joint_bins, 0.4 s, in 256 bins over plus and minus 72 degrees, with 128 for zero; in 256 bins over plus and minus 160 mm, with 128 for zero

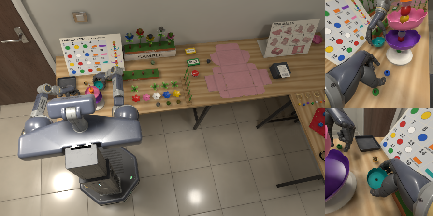R joints -13 36 18 54 31 -79 -44, 555 -37 39, -27 26 -93, 70 71 0, 69, tips 15 7 124, 21 92 126, 4 91 125, -12 87 122, -28 87 110. L joints 56 37 -74 79 75 -70 -29, 460 129 58, -30 -30 -91, -70 71 0, 28, tips 15 -17 124, 15 -77 125, 6 -44 74, -10 -40 66, -21 -39 59. Torso joints 592. Base. Camera -386 -211 1685, 38 -15 -91, -17 -98 8

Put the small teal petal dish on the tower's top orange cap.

130 129 127 153 127 105 141 144 128 128 128 128 128 128 128 128 128 128 128 128 128 128 128 128 128 128 128 128 128 128 75 128 128 128 128 128 128 128 128 128 128 128 128 128 128 128 128 128 128 128
